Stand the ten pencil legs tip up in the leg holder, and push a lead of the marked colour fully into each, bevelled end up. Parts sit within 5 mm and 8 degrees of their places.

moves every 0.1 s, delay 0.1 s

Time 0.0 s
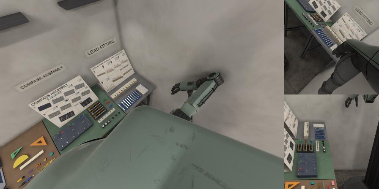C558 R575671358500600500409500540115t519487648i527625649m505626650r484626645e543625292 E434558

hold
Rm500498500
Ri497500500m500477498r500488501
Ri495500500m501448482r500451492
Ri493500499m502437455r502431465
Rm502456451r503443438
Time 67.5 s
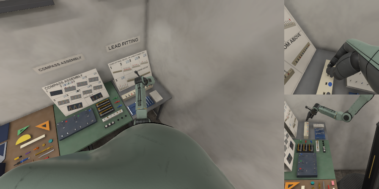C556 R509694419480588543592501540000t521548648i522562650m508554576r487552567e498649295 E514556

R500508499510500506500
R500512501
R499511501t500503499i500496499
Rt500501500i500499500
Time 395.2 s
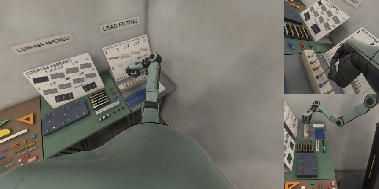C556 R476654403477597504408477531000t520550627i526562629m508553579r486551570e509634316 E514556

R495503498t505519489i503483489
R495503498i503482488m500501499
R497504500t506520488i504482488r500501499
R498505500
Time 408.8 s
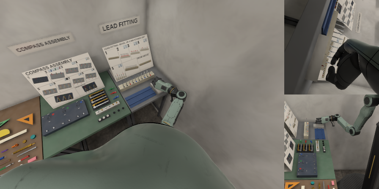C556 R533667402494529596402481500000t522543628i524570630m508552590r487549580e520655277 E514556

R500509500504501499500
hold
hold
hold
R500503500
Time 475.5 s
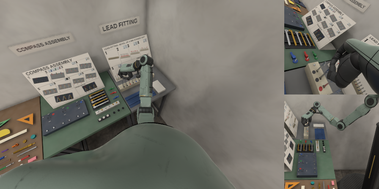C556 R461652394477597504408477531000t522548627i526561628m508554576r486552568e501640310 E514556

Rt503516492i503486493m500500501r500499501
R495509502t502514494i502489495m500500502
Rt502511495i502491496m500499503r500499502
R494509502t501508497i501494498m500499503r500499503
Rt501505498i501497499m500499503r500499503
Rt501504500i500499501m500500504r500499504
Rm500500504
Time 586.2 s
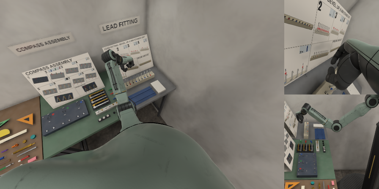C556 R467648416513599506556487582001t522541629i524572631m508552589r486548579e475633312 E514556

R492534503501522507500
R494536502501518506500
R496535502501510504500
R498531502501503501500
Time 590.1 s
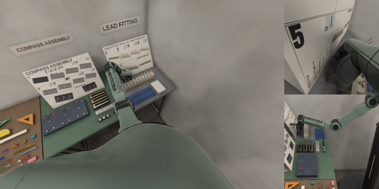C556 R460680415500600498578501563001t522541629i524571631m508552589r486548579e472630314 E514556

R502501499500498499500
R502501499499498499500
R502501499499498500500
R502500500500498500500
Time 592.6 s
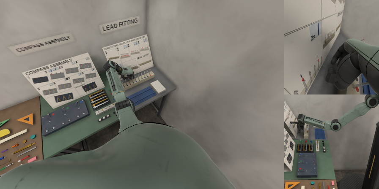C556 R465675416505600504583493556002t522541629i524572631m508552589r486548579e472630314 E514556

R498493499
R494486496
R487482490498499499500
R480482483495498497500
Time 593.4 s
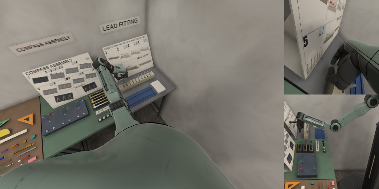C556 R453665406511599496580494559001t522541629i524571631m508552589r486548580e465628313 E514556

R493497494497499499500
R498499498
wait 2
Rt504502501i499504502m500500501
Rt529515502i497528511m499503520r500499508
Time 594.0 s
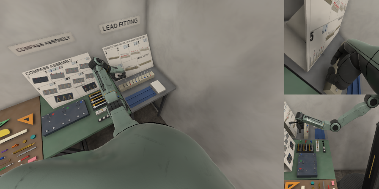C556 R450664403513599492579494560001t522541629i524571631m508552589r486548580e462627312 E514556

Rt549534493i502566507m497532553r498510540
Rt549551477i507579491m495593551r494559562
Rt525559464i512565475m499624506r491612534
Rt497551464i509533479r493609491
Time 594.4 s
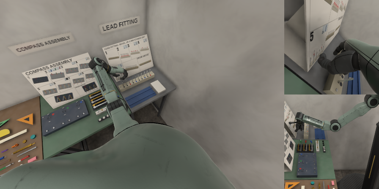C556 R450664403513599492580495560021t573574623i525637639m504591647r484563626e462627312 E514556

Rt489529478i505513487r498562472
Rt491512490i502502497m501506495r500517487
Rt496496507i502491508m500470520r501493506
Rt493485518i503482516m501404521r503442526
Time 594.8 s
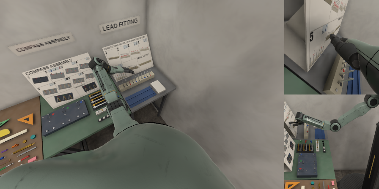C556 R450664403513599492580494560034t573623587i534671617m506681625r477671619e462627312 E514556

Rt483477522i502469523m501375472r507389501
Rt474477518i502476516m501412429r508393444
Rt478486507r507443428
Rt489494501i500491504
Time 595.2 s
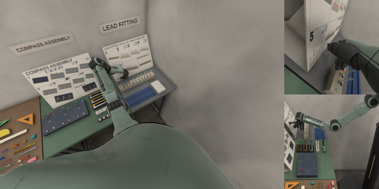C556 R450664403512599492580495560000t554601612i537641641m507550605r485555617e462627312 E514556

Rt496497500m500500493r500501487
Rt499498501r500500497
R499504500t499498501m500500499
R498510500t500499500
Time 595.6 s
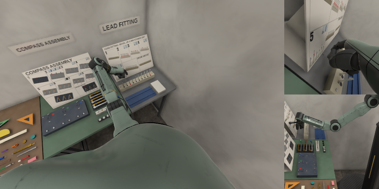C556 R450664403513599492580495560000t542594613i537632645m507548577r487545572e462627312 E514556

R497517501
R497522501
R497521501
R497516502
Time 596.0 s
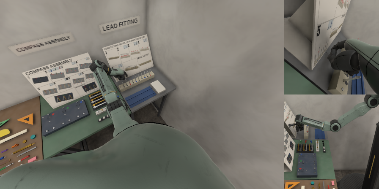C556 R449671403513599492580495560000t542593613i537632645m507548577r487545571e462627312 E514556

R498510502
hold
hold
hold
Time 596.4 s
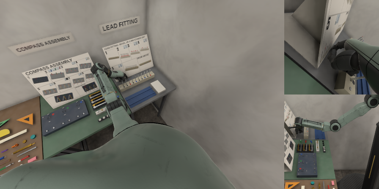C556 R448676404513599492580494560000t542593613i537632645m507548577r487545571e462627312 E514556

hold
R502501501
R503502502
R503503502
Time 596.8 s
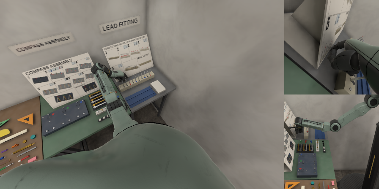C556 R449676404513599492580495560000t542593613i537632645m507548577r487545571e462627312 E514556

R501503501
hold
hold
hold
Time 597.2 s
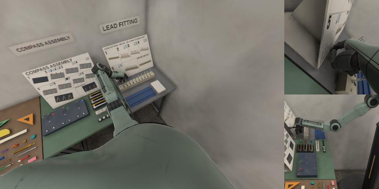C556 R449677405513599493580494560000t542593613i537632645m507548577r487545571e462627312 E514556

hold
R501500499
R502500497i500499501
R502500497
R502501497i499499501
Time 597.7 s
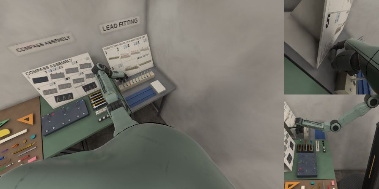C556 R449677404513599493580494560000t542593613i537632645m507548577r487545571e463628312 E514556

R502501497
R502501497
Ri500499500
Ri500500499
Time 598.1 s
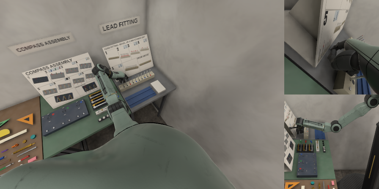C556 R450677403513599493579494560000t542593613i536632645m507548577r487545571e463629311 E514556

R500500500i500499500
hold
hold
R500498500
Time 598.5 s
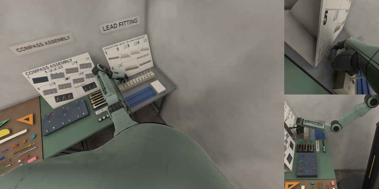C556 R450677403513599493580494560000t542593613i536632645m507548577r487545571e463629310 E514556

R499496499i501499500
R497495498i501500500
R495495498
R494496498i500501500
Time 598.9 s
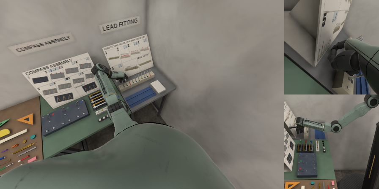C556 R449676402513599492580495560000t542593613i537631645m507548577r487545571e463629310 E514556

R494497498
R496498498
R499499499
hold
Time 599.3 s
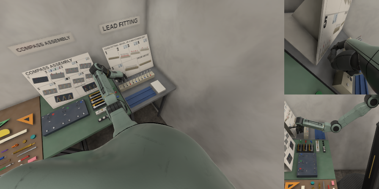C556 R447674402513599493580494560000t542593613i537632645m507548577r487545571e462629310 E514556

hold
R502502503
R504503507
R503504507
R502505505
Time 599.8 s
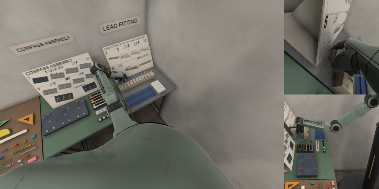C556 R448675403513599492580495560000t542593613i537632645m507548577r487545571e462628311 E514556

R502505503
R501503502
R501502500
R501501498
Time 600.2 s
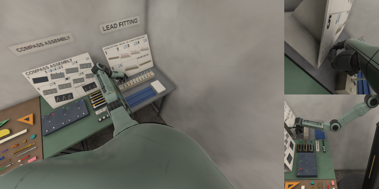C556 R449677405513599492580495560000t542593613i537632645m507548577r487545571e462627312 E514556

R502501497
R503501496i500499500
R503501495
R503500495
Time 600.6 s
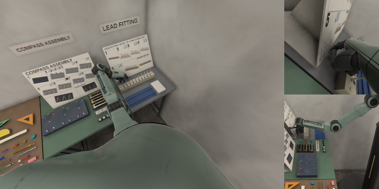C556 R450677403513599493579494560000t542593613i537632645m507548577r487545571e463628311 E514556

R502500497
R502500498
hold
hold
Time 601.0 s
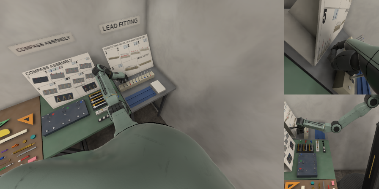C556 R450677402513599493579494560000t542593613i537631645m507548577r487545571e464630310 E514556

hold
hold
hold
hold
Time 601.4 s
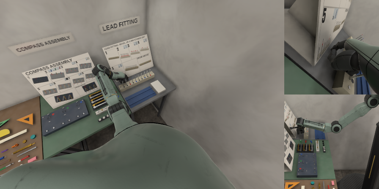C556 R451677402513599492580494560000t542593613i537631645m507548577r487545571e464630310 E514556

R499497500
R498493500
R499486501502500501500
R500481503504500503500
R502478504506500504500
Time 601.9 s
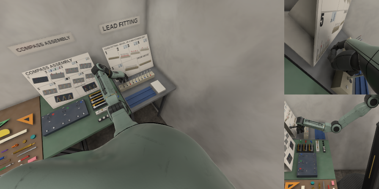C556 R450674402512599494580494560000t542593613i537631645m507548577r487545571e464630310 E514556

R503477504507500504500
R503481503506500504500
R502487502504500503500
hold
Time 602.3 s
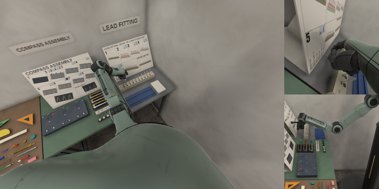C556 R451665404506600503580494560000t542593613i537631645m507548577r487545571e466633308 E514556

hold
hold
R500499500
R500499500
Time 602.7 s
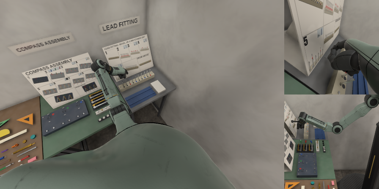C556 R451663404505600505580494560000t542593613i537631645m507548577r487545571e466633308 E514556

hold
Rt500498503i499500501
Rt498482518i494499502m500501502
Rt491445536i489496502m501502506r500501502
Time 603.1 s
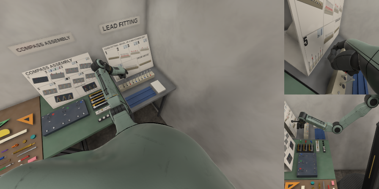C556 R451663405505600505580494560000t542591616i536632646m507548577r487545571e466633308 E514556

Rt483414532i487494503m501502509r500502505
Rt483418514i491495502r500501505
Rt487448498i494497501m500502506r500502505
Rt493477495m500502504r500502504
